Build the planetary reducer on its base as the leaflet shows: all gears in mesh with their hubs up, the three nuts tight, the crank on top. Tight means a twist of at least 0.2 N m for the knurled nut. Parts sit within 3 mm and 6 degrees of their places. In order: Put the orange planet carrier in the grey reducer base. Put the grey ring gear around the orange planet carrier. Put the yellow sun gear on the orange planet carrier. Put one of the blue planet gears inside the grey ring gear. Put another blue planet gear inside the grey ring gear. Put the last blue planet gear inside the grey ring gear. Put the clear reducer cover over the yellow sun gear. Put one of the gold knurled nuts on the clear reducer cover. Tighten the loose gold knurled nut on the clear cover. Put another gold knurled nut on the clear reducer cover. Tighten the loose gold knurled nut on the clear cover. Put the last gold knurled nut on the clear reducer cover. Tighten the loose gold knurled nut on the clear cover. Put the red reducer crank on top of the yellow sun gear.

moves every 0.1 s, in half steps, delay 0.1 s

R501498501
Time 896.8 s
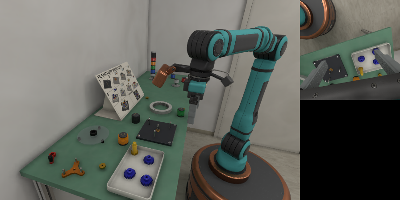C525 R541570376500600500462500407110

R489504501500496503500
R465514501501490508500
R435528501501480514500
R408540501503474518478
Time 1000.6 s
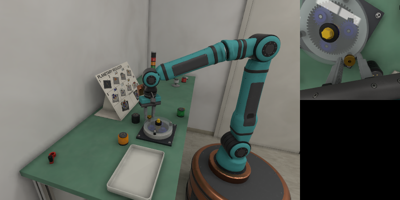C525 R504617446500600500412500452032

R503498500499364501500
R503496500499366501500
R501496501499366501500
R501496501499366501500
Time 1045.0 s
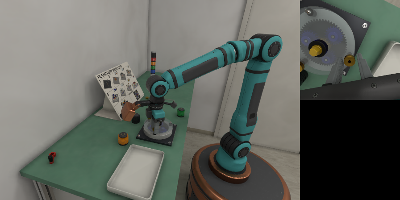C525 R511618417501600501540500408032

R501498501497364500500
R501498501499364499500
R501498501499366499500
R501496501500366500500
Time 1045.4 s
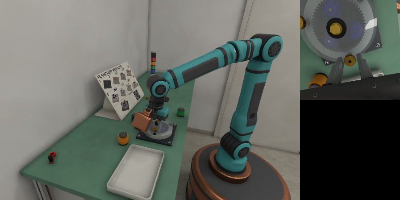C525 R511618417500600500595500468032

R501498501500366500500
R503498500500364500500
R503498500500364500500
R503498500500364500500
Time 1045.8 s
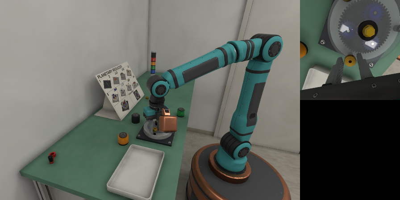C525 R511618417500600500587500549032

R501498501501366499500
R501498501501366499500
R501496501501374499500
R501496501500412500500
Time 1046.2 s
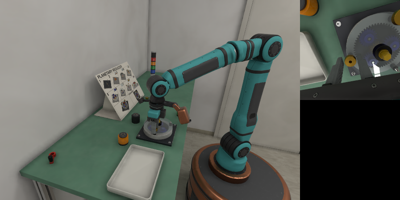C525 R511618417500600500522500598032

R503496500500456500500
R503498500
hold
hold
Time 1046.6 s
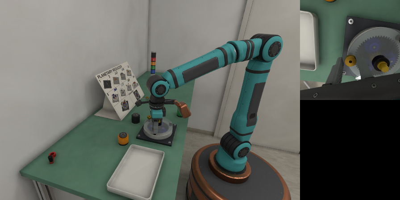C525 R511618417500600500493500600032

R501498501500500500468
hold
hold
hold
R503496500500508500500
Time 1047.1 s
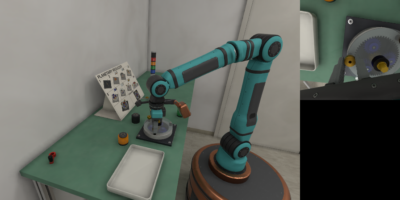C525 R511618417500600500493500600024

R503496500500546500500
R503496500500592500500
R503496500500622500500
R503496500500634500500
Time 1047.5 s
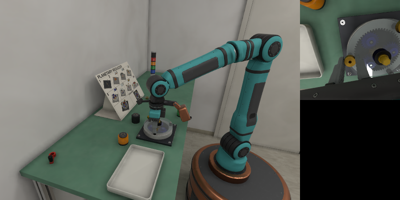C525 R511618417500600500527500596024

R503496500500636500500
R503496500500636500500
R503496500499636501500
R501496499499636501500
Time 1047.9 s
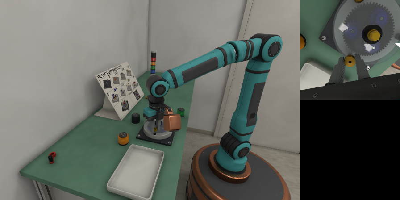C525 R511618417501600500589499545024

R501496499501636501500
R501496499501636501500
R501496499501636501500
R501496499500636503500
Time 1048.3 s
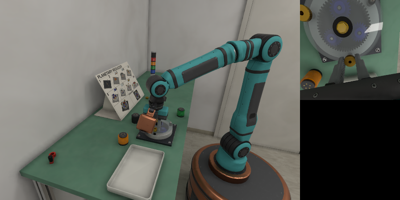C525 R511618417501600501593499464024

R501496499500636503500
R501496499500638503500
R501496499500638503500
R501496499500636503500
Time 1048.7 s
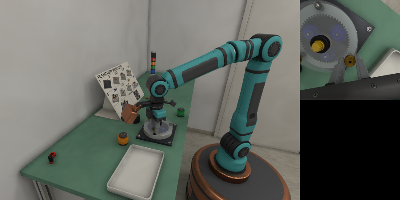C525 R511618417501600500536500407024

R501496499501636501500
R500496500501636501500
R500496500501636501500
R500496500501636501500
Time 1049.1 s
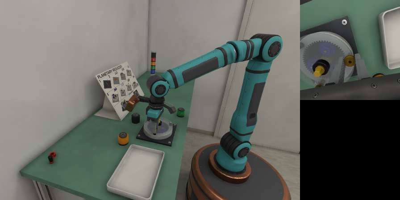C525 R511618417500600499455500411024

R500496500503636500500
R501496499501636499500
R503496500500636500500
R503496500500636500500
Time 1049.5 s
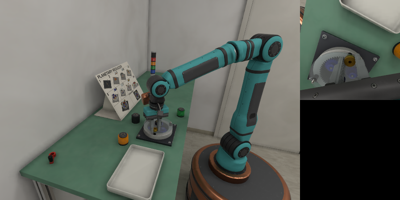C525 R511618417500600500404500474024

R503496500500636500500
R503496500500636500500
R503496500500636500500
R503496500500628500500
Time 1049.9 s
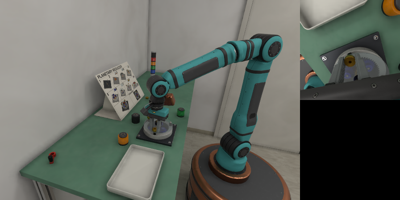C525 R511618417500600500416500555024

R503496500500588500500
R503496500500544500500
hold
hold
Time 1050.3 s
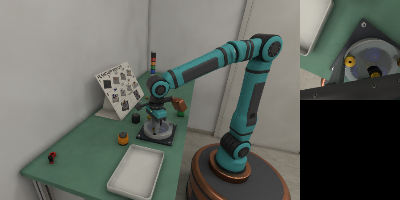C525 R511618417500600500453500588024

hold
R503496500500500500510
R503496500500500500508
hold
hold
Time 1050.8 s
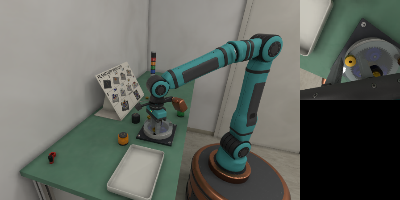C525 R511618417500600501453500588032

R501496501499492501500
R501496501499452501500
R501496501500408500500
R501498501500378500500
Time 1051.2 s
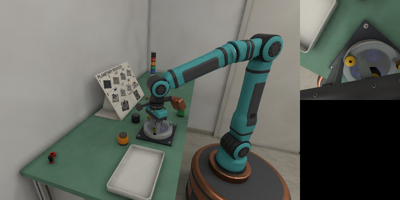C525 R511617417500600500440500580032

R501498501500368500500
R503498500500366500500
R503498500500364500500
R503498500500364500500
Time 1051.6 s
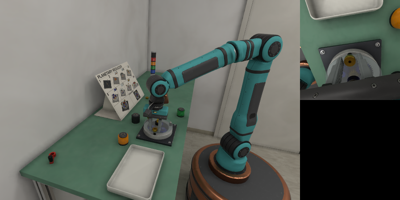C525 R511618417500600500401500511032

R501498501500364500500
R503496503499366501500
R501496501499366501500
R504496501499366501500
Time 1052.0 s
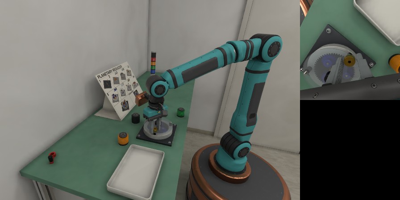C525 R511618417501600500425501434032

R503498500499364501500
R501498501499364501500
R501498501499366501500
R501498501500366500500
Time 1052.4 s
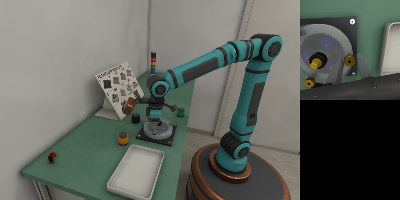C525 R511618417500600500500500400032

R503498500500366500500
R501496501500364500500
R503496503497364500500
R503496503499366499500
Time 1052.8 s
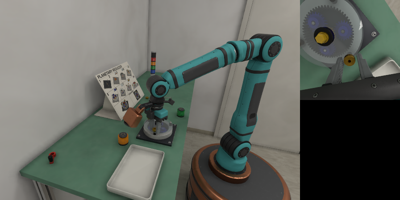C525 R511618417500600501574501433032

R501498501499366499500
R501498501500366500500
R501498501499364499500
R503498500499366499500
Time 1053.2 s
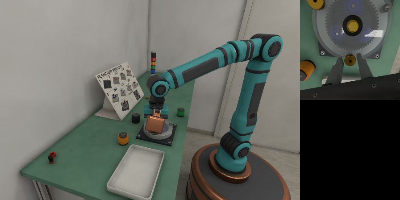C525 R511618417500600500600500509032

R503498500499366499500
R503498500500366500500
R501496501500364500500
R501496501500364500500
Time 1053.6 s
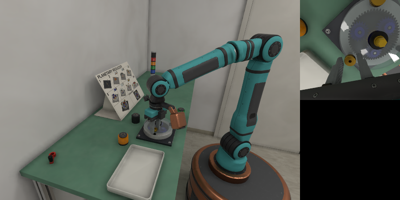C525 R511618417500600500560500580032

R501498501500372500500
R501498501500412500500
R503498500501456499500
hold
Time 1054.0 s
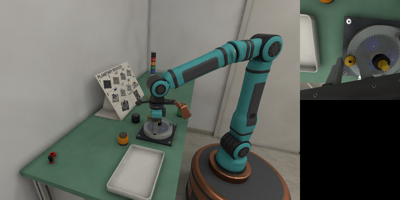C525 R511618417500600499495501600032

hold
hold
R501496501500502503468
hold
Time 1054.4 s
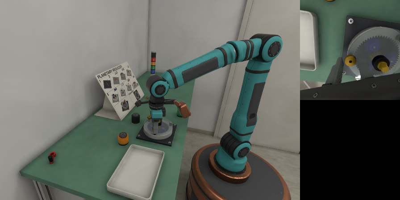C525 R511618417501600500493500600032

R501498501500500500500
hold
R503498500500508500500
R503498500500544500500
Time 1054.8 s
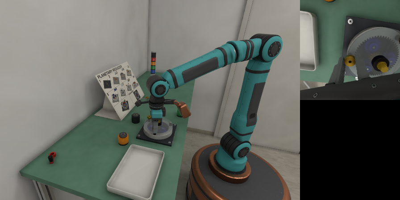C525 R511618417500600500493500600024

R503498500500588500500
R503496500500618500500
R503496500500628500500
R503496500500630500500
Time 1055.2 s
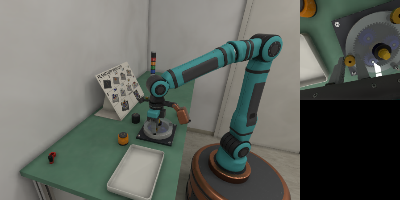C525 R511618417500600500535500594024

R503496500500630500500
R503496500501632501500
R501496499501632501500
R501496499500632500500
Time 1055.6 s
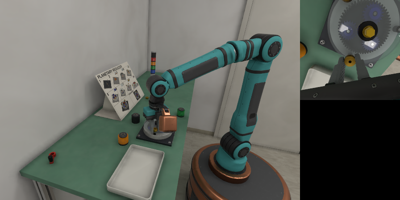C525 R511618417501600500595499531024

R501496499499630501500
R501496499499630501500
R501496499500630503500
R501496499500632503500
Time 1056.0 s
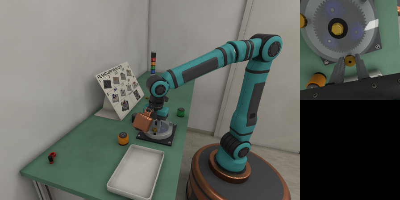C525 R511618417501600500588499453024

R501496499500632503500
R501496499501632501500
R501496499501630501500
R501496499501630501500
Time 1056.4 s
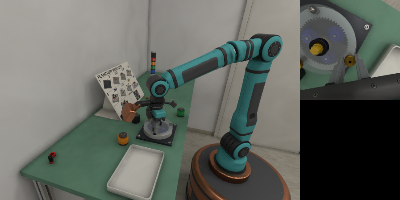C525 R511618417501600500527499404024

R500496500501630501500
R500496500501632501500
R500496500501632501500
R500496500503632500500
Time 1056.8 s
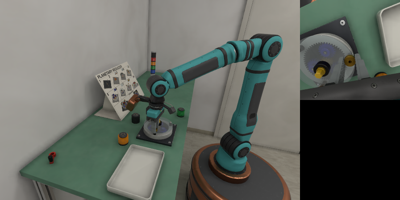C525 R511618417500600499450500414024

R500496500503630500500
R500496500501630499500
R501496501500632500500
R501496501500632500500
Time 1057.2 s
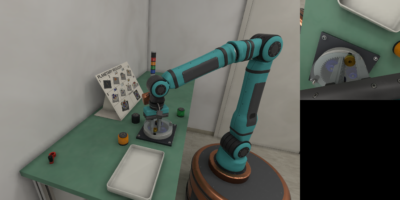C525 R511618417500600500403500476024

R503496500500632500500
R503496500500630500500
R503496500500626500500
R501496501499604499500
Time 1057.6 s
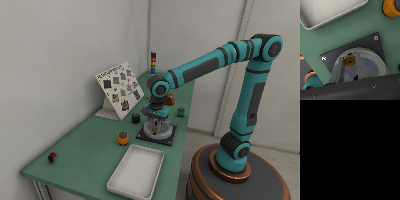C525 R511618417499600500415499553025

R503496500499578499500
R503496500499548499500
R503496500500530500500
R504496501500518500500
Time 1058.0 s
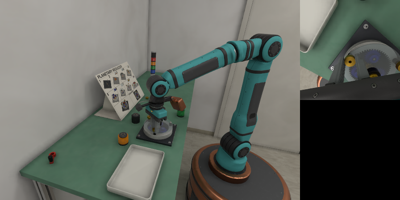C525 R510618417500600500447500585024

hold
R503496500500506500500
hold
hold
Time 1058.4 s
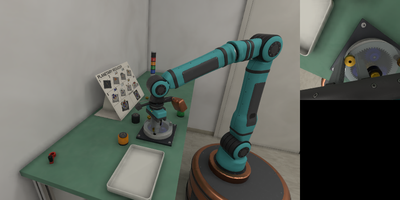C525 R510618417500600500452500588024

hold
R503496500500500500510
hold
hold
hold
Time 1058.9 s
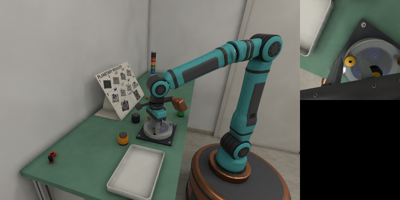C525 R511618417500600500453500588034

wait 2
R503474503
R503448505
R501424523500496500500
R497424546500492500500
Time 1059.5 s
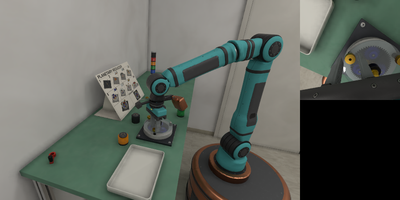C525 R511614417500600500453500588034

R494452580500486500500
R494484607500482500510
R495510624500480500500
R492518629500478500500
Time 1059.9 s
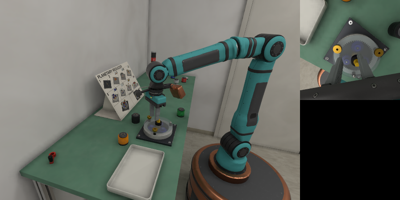C525 R509605429500600500446500584035

R493520632500478500500
R493520632501478501500
R493520632501480501500
R493520632503480500500
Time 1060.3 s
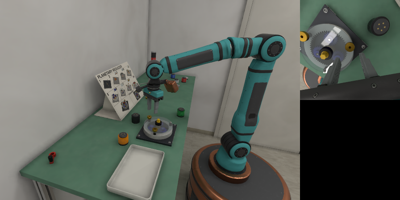C525 R508608451500600499435501576044

R491520631503480500500
R492520629503478500500
R494520631501478501500
R493520632501478501500
